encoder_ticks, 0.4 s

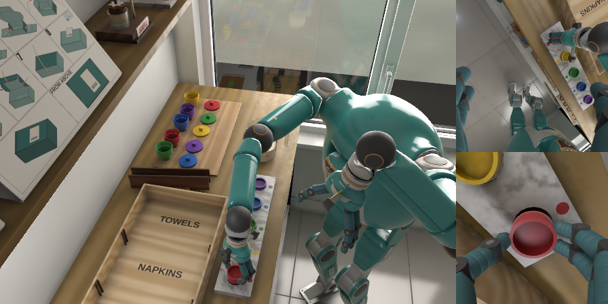R joints 110 15 -84 44 96 -81 -51, 596 58 52, 7 1 -100, -23 97 -1, 44, tips 0 -31 145, 12 31 146, -12 30 146. L joints 117 74 -46 88 -71 114 -28, 471 247 411, 21 -20 -96, 16 -96 23, 126, tips 0 75 145, 12 -74 147, -12 -74 147. Torso joints 446. Base. Camera 940 663 1170, -36 -65 -67, -86 51 -3
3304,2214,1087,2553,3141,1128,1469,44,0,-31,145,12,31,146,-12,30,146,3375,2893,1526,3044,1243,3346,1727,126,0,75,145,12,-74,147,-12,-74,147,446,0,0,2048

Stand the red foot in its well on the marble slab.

3285,2208,1084,2553,3128,1143,1472,30,0,-20,143,12,22,144,-12,22,145,3375,2893,1526,3044,1243,3346,1727,126,0,75,145,12,-74,147,-12,-74,147,446,0,0,2048
